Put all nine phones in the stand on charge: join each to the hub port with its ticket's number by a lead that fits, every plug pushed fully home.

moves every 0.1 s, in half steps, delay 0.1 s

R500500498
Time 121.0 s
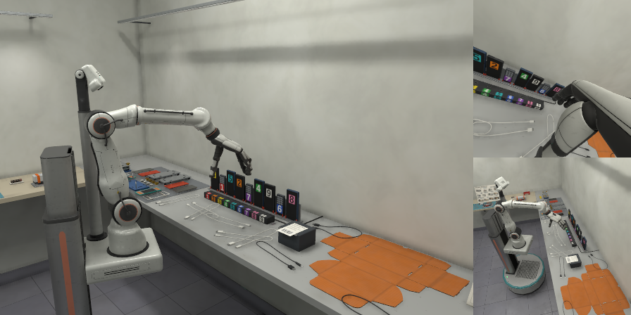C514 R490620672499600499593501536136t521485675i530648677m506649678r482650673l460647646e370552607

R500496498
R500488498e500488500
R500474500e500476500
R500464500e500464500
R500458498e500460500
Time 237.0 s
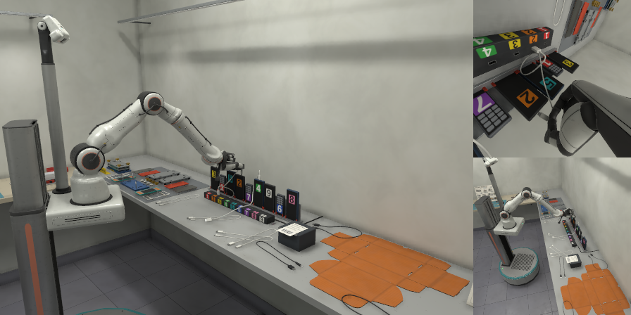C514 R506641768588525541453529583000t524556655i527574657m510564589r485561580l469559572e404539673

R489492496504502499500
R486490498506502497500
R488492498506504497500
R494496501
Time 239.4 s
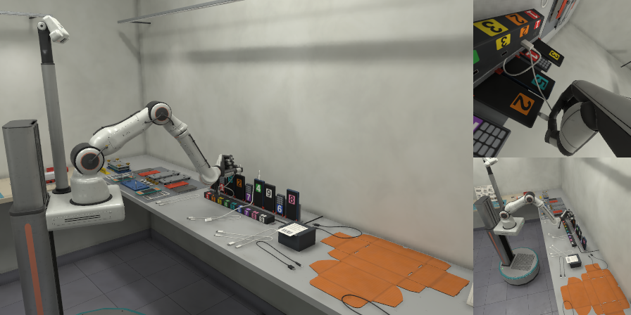C514 R504640765588505547454493588000t523557655i526574657m510564589r485561580l469559572e412550673

hold
R497506494500488500500
R499508494500480500500
R499510496500504502500
R494510503500536502500
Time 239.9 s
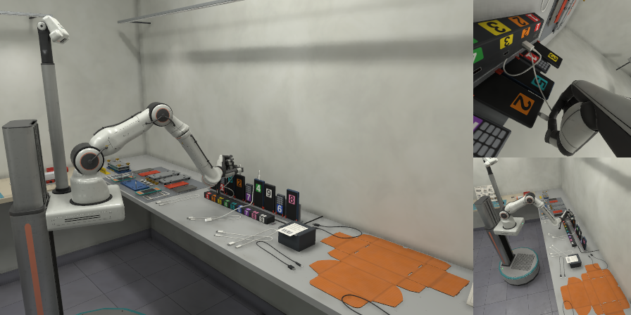C514 R504640765585504553447493585000t523556655i526574657m510564589r485561580l469559572e414551671

R492512503498528500500
R495512495498496500500
R500512488500484502500
hold
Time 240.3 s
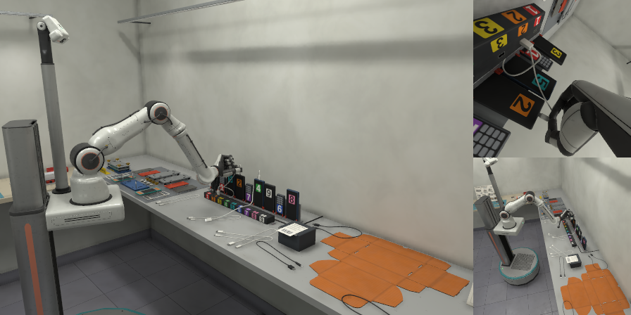C514 R504640765590504543457494590000t523556655i526574657m510564589r485561580l469559572e411550675

hold
R497512496487504510500
R495512497478508516500
R493514497484510513500
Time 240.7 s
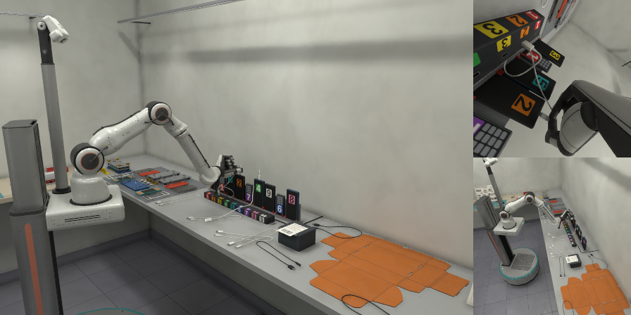C514 R504641765589508545455495589000t523556655i526574657m510564589r485561580l469559572e411549673

R493518495495510505500
R493522493
R493526493
R495524493498502502500
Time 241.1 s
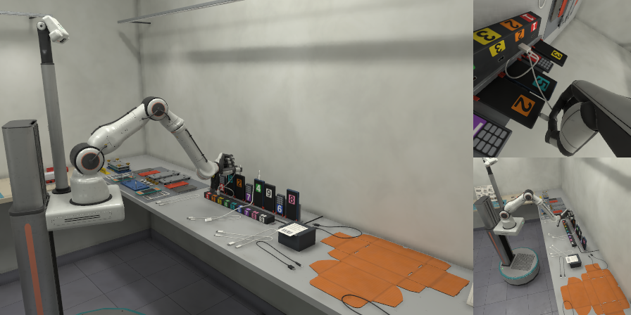C514 R504641765591514540460499592000t523556655i526574657m510564589r485561580l469559572e408545674

hold
R497514494
R497508494
R497502494
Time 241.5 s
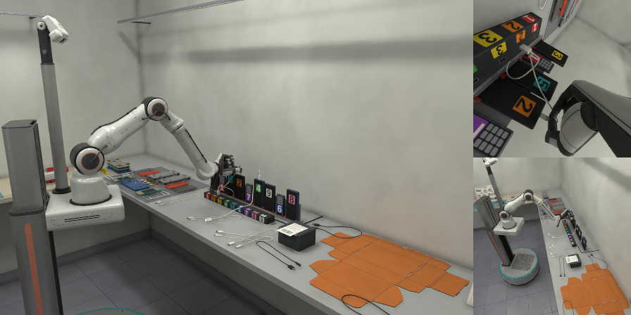C514 R504642765591514539461499592000t523556655i526574657m510564589r485561580l469559572e408545674

R497496494
R497496494
hold
hold
